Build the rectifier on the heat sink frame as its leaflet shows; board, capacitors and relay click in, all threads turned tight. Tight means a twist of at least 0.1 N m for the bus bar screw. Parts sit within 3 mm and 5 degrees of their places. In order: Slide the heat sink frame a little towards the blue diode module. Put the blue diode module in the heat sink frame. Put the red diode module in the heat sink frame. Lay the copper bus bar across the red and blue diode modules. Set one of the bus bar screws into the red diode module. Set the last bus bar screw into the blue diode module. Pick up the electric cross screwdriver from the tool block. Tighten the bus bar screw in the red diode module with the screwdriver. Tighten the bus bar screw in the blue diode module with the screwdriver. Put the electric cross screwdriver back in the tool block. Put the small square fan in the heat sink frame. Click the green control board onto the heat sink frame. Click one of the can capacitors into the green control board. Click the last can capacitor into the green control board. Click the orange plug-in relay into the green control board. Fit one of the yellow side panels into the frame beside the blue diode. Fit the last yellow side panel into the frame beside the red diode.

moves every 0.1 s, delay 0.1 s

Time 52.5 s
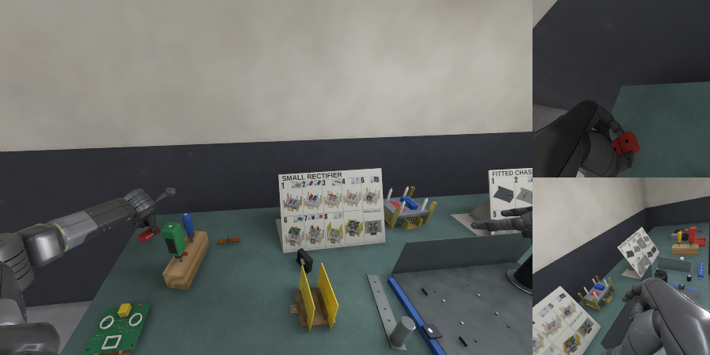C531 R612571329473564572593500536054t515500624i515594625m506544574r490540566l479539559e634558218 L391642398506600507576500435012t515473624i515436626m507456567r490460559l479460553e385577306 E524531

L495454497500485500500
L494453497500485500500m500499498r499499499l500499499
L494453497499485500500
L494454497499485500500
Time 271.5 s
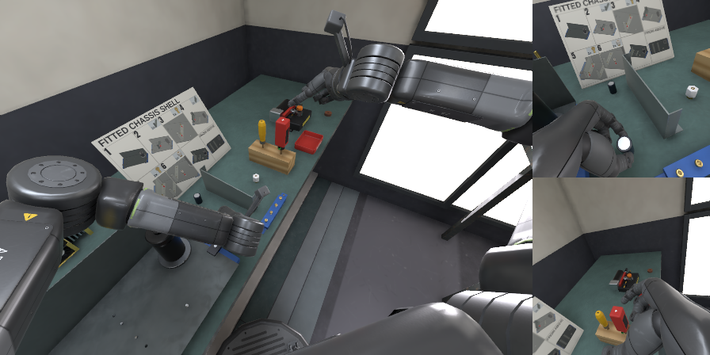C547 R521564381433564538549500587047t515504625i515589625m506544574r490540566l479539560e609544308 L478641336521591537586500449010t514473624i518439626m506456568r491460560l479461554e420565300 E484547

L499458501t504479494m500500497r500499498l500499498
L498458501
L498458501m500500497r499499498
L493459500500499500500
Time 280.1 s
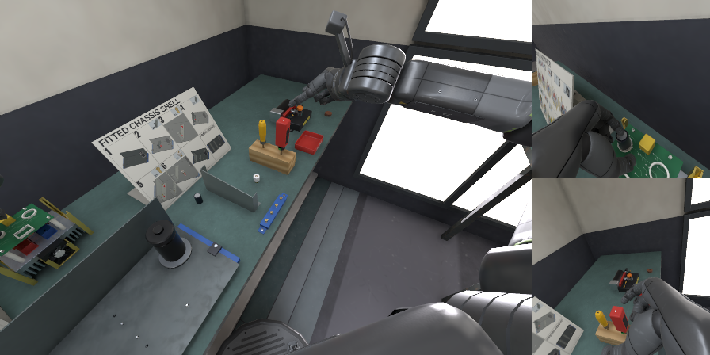C547 R522564381433564538549500587047t515504625i515589625m506544574r490540566l479539560e610544307 L328613318476591533582500558019t516477624i515430625m506456574r490460566l478461559e364550243 E484547

L498511500
L498514501
L498517501i499499501
L498519501
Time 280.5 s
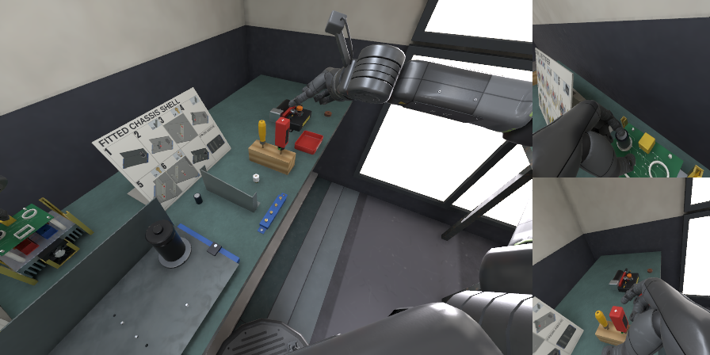C547 R522564381433564538549500587047t515504625i515589625m506544574r490540566l479539560e609544308 L327614318475591534582501558017t516477624i516432624m506456574r490460566l478461559e363551244 E484547

L498521502i498498502
L498522502i498497502
hold
Li498496502
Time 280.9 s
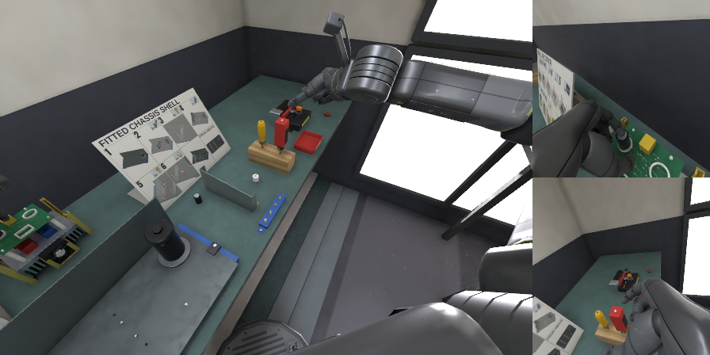C547 R521564382433563538549500587047t515504625i515589625m506544574r490540566l479539560e607544309 L326615319473590534581502558017t516477624i516432625m506456574r490460566l478461559e362552245 E484547

hold
L498520502i497495501
L498512502
L498504502i497494501
L497500501
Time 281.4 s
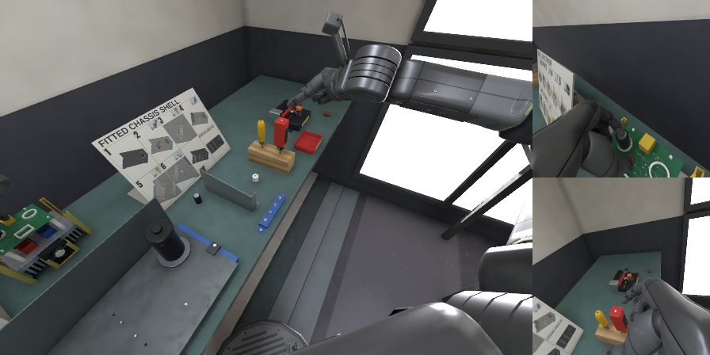C547 R520564382433564538549500587047t515504625i515589625m506544574r490540566l479539560e607544309 L326614319474591533582503558018t516477624i515431625m506456574r490460566l478461559e363551245 E484547

L497498499
L491498493e497494487
L485500489501501500500i500501500
L487507492i501503499
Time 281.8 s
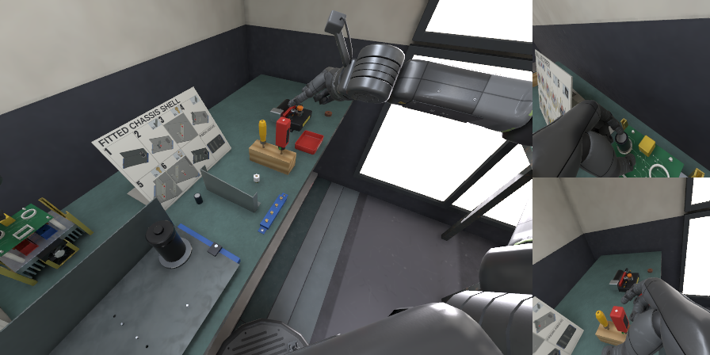C548 R522564381433564538549500587047t515504625i515589625m506544574r490540566l479539560e610544307 L326613317476591533582501558020t516477624i514427626m506456574r490460566l478461559e364550241 E484547

L494515498
L497518501i501502499
L498516502
L498510501
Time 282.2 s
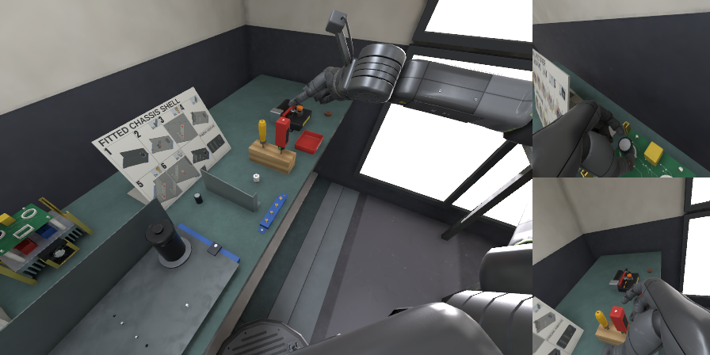C547 R522564381433564538549500587047t515504625i515589625m506544574r490540566l479539560e610544307 L323617315476591534582501557019t516477624i515430625m506456574r490460566l478461559e363551240 E484547

L499504501
L499502501
hold
Lt500498500i500502500
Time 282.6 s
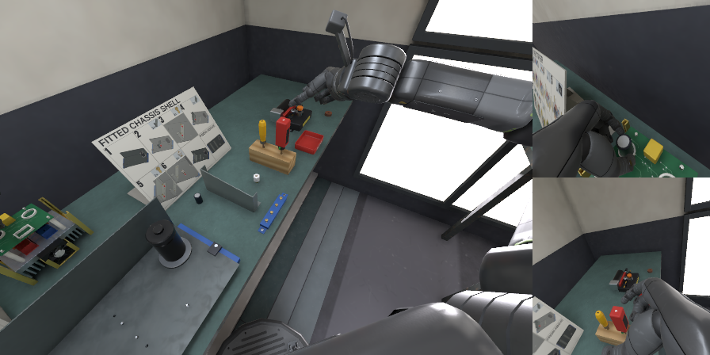C547 R522564381433564538549500587047t515504625i515589625m506544574r490540566l479539560e610544307 L323619315476591534582501557019t516477624i515430625m506456574r490460566l478461559e363552241 E484547

Lt500495500i500504500
Li500504500
Lt500496500i500504500
Lt499500500i500504500
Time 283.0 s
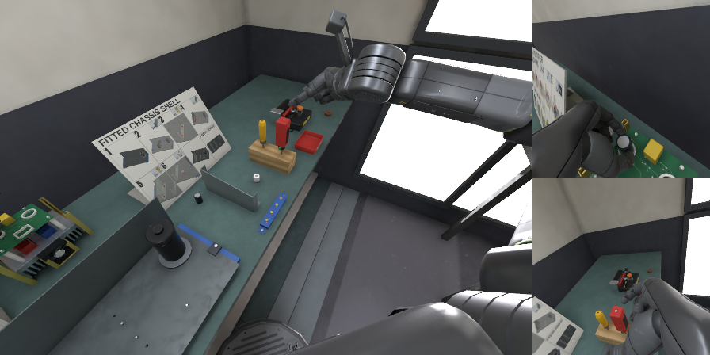C547 R522564381433564538549500587047t515504625i515589625m506544574r490540566l479539560e610544307 L323619315476591534582501557013t516473624i515434625m506456574r490460566l478461559e363552240 E484547

Li500504500
Lt500498500i500501500
Lt500495499i500504499m500500498r500500498l501500499
Lm500500497r500500497l501500498
Lt500494499i501505499m500500497l501500497
L498501501i501505499m500500497r500500497
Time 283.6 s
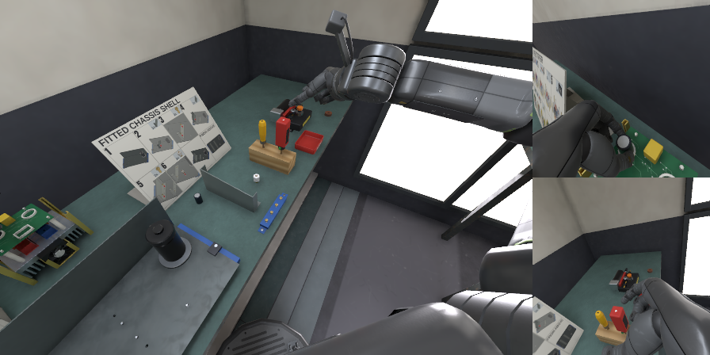C547 R522564381433564538549500587047t515504625i515589625m506544574r490540566l479539560e610544307 L323619315476591534582501557011t515472624i515436625m507456572r490460564l479461558e363552240 E484547

L498499501m500500497r500499498l500499498
hold
hold
L499500501
hold
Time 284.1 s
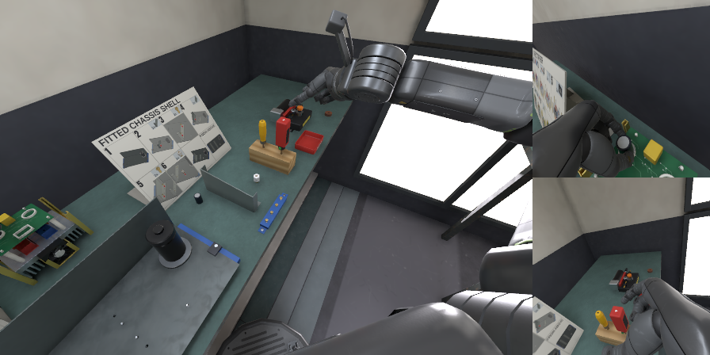C547 R522564381433564538549500587047t515504625i515589625m506544574r490540566l479539560e610544307 L323619314476591534582501557011t515472625i515436626m507456568r490459561l479460555e363552240 E484547

hold
Lt500496499i500503499r500500499
L498502501t500499500i500501500r500500499
Lt500501500i500499500r500500501
L499501501t500501500i500499500r500500501
Lt500502500i500498500
Lt500503500i500497500
Lt500505500i500494500m500500501l500500501
